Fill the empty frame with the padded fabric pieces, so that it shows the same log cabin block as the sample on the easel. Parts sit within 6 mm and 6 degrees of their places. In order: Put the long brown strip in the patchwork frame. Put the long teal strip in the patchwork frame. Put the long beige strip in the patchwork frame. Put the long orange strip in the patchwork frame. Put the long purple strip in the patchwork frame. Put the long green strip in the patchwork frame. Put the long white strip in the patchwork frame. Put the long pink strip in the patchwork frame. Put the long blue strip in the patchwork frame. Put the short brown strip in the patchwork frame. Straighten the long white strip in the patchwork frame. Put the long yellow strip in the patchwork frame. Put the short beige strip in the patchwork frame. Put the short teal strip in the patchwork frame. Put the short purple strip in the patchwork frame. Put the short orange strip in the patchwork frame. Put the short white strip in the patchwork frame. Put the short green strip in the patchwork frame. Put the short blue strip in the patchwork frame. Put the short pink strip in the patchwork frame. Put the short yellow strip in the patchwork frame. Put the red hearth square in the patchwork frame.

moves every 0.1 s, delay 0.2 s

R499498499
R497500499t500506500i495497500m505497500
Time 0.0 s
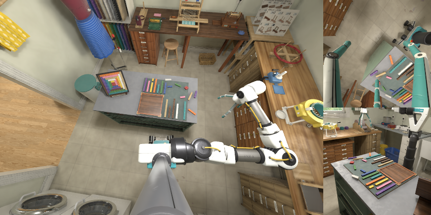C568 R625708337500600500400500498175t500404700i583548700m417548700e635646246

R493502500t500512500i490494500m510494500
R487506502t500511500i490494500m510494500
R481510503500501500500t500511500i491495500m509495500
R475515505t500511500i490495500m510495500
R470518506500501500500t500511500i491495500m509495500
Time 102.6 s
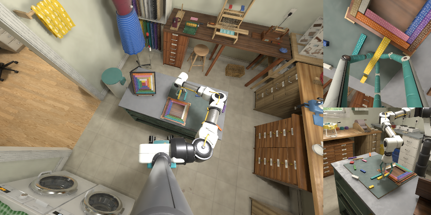C568 R542773401506600497406507532021t500481699i512509698m487509698e588671333

R500498431492500488500
R501500431492500488500i501493499m499494500
R501502432492499488500
R501505436493499489500e505502496
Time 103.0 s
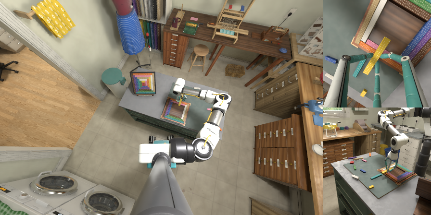C568 R543771379518598490407520531021t500481700i513509699m487508698e594668330

R501508443494499490500
R500510456495500492500i495496498m505496498
R499511470
R500508482498500497500
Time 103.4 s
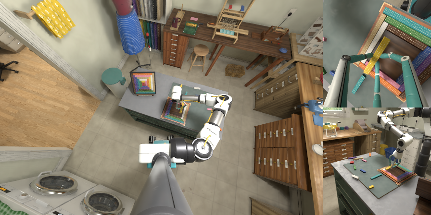C568 R544773359530594484410533528021t500480700i513509699m487509699e596669328

hold
R499500497499500499500
hold
hold
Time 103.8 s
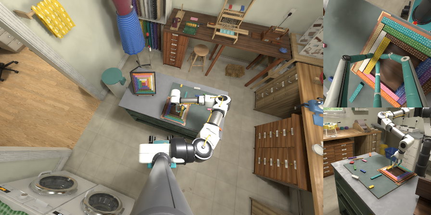C568 R545775353533593482411537527020t500481700i512510698m488510698e595671328

R499499499
R500502499
R501509498
R502511499
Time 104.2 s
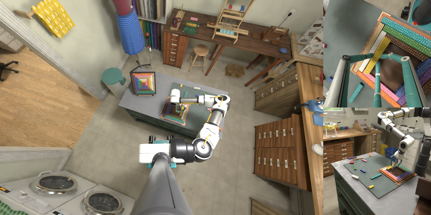C568 R545776353534592481411538527020t500481700i512510698m488510698e595671328

R503509501
R502505501502500500500
R502505499504500499500
R501504497506500498500
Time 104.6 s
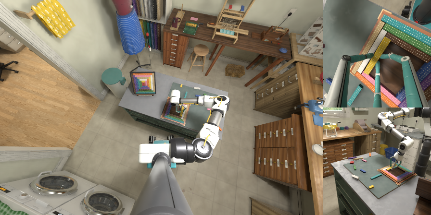C568 R545779353533592481411538527020t500481700i512510698m488510698e595673328

R501503497506500498500
R501501497t500504499i498497499m502497499
R500500498503500499500t500501500i500500501m500500501
R500500499t500499500i501500500m499500500
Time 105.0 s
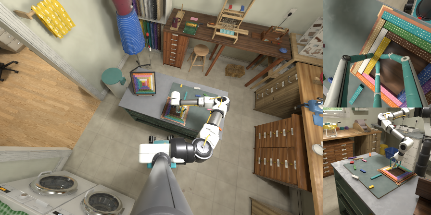C568 R546780353535593487412537529020t500481700i512510698m488510698e596674327

Rt500498500i502501500m498501500
Ri502501499m498501499
Rt500498500i503501500m497501500
Rt500495499i506502500m494502500
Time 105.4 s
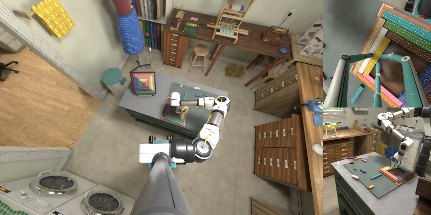C568 R547781353536593488412537530025t500479700i513511699m487511699e596674327

Ri506501501m494501501
Rt500498500i505501501m495501501
hold
Ri502500500
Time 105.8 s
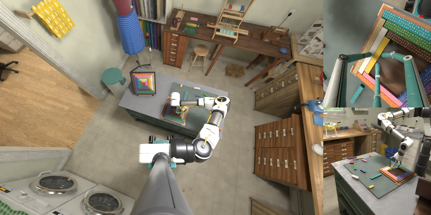C568 R547781353536593488412537530036t500474699i520513699m480513699e596674327

hold
Rm499500500
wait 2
R499493499
R500487499
R507482499500503501500
R517482500499507502500
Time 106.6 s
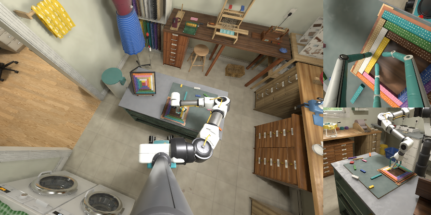C568 R547780353536593488412537530038t500475700i522513699m478513699e596674327

R534484501499513504500
R551488502500519506500e541484466
R566492502500525508500e549481455
R576494502501529509500
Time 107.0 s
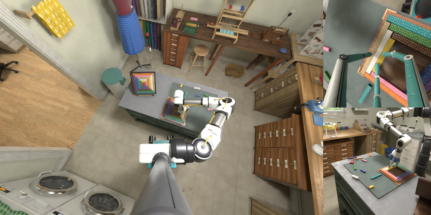C568 R553775353532594485414535538038t500475700i522513699m478513699e602671323

R581495502502531510500
R582497502503531510500
R583497501504531510500
R583498501504531509500
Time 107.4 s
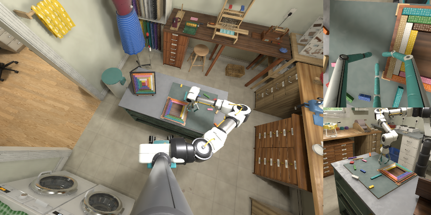C568 R576773354515596478428526564038t500475700i522513699m478513699e617665308

R583497501505532508500e522488457
R583498500506532508500
R583498499507531507500
R582498499508531507500
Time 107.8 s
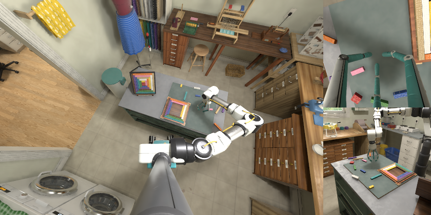C568 R602773355497598480453516586038t500475700i522513699m478513699e626662292

R582499498508531506500
R580500499509531505500
R575502498509529504500
R566504498508526503500
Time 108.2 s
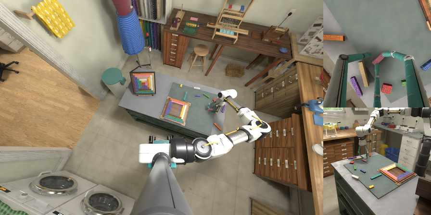C568 R628774356484598491485506599038t500475700i522513699m478513699e630660281

R550506498506520502500
R534507499504514501500
R518505499503508500500
hold
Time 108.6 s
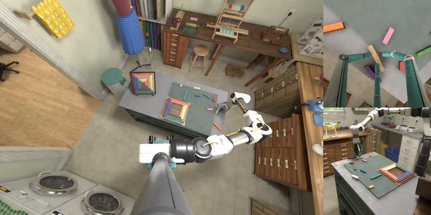C568 R648776357479598504513498599038t500475700i522513699m478513699e631660278

hold
hold
hold
hold
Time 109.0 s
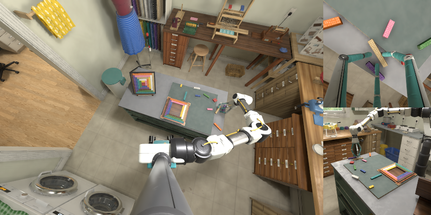C568 R652777357479598507518496598038t500475700i522513699m478513699e631661278

hold
hold
R497498498
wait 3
R498503499e497502511
R497508500
